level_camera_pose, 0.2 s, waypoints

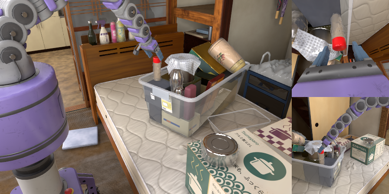R 39 419 1275, 38 82 43, -74 -1 67, 73. Base. Camera 827, -2 48 88, 100 4 0
R510605569538582543426499567073 B500500500

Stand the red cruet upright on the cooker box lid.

R512609570
